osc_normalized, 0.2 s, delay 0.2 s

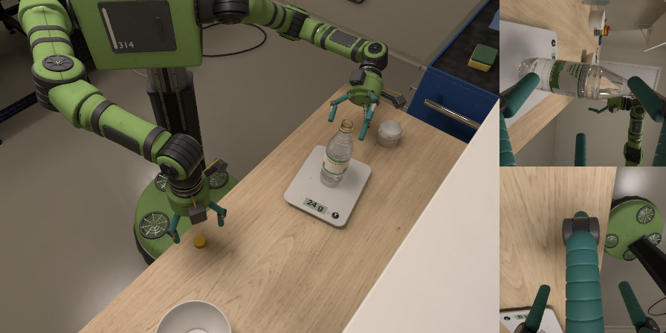R 521 110 102, 0 0 -100, -18 -98 0, 102. L 307 505 148, 87 -42 -26, 42 35 84, 102. Camera 937 197 839, -61 5 -79, 7 100 0

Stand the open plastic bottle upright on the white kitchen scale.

done
